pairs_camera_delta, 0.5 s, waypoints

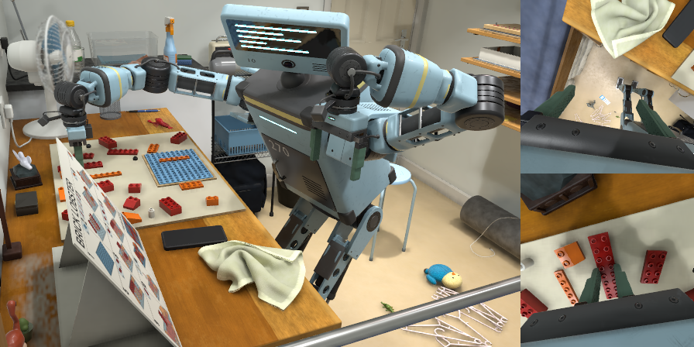R -543 -35 1473, -5 90 43, -39 -41 83, 25. L 158 -20 1046, -5 91 42, -61 -36 71, 110. Base. Camera 645, 5 -91 -42

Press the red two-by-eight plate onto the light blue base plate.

R: position x=+55 y=-42 z=-18 rotation rx=+0.0 ry=+0.0 rz=-0.1 grip=-25 | L: position x=+0 y=+0 z=+0 | base forward=+0 left=+0 turn_left=+0.0
